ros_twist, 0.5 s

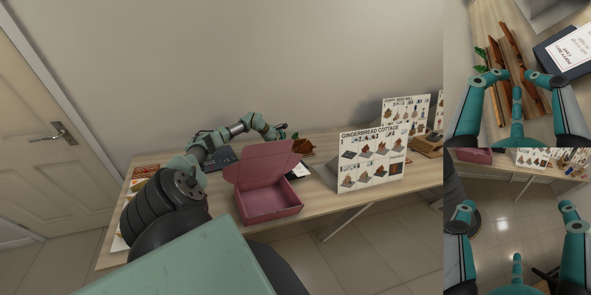R 235 -399 1253, 59 48 -65, 63 -78 0, 142, tips 0 -82 147, 71 41 147, -71 41 147. L 653 497 940, 73 -20 -66, -26 -97 0, 30, tips 0 23 147, 20 -12 147, -20 -12 147. Base. Head 62 40. Camera 63 75 1447, 36 68 -64, 88 -47 0

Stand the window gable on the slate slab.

right_twist: {linear: {x: 0.000, y: 0.000, z: 0.000}, angular: {x: 0.00, y: 0.00, z: 0.00}}
right_gripper: {position: 0.142}
right_thumb: {thumb_x: 0.000, thumb_y: 0.000, thumb_z: 0.000}
right_index: {index_x: 0.000, index_y: 0.000, index_z: 0.000}
right_middle: {middle_x: 0.000, middle_y: 0.000, middle_z: 0.000}
left_twist: {linear: {x: 0.001, y: -0.001, z: -0.070}, angular: {x: 0.02, y: -0.01, z: 0.02}}
left_gripper: {position: 0.030}
left_thumb: {thumb_x: 0.000, thumb_y: 0.000, thumb_z: 0.000}
left_index: {index_x: 0.000, index_y: 0.000, index_z: 0.000}
left_middle: {middle_x: 0.000, middle_y: 0.000, middle_z: 0.000}
cmd_vel: {linear: {x: 0.000, y: 0.000}, angular: {z: 0.000}}
head: {pan: 0.00, tilt: 0.00}
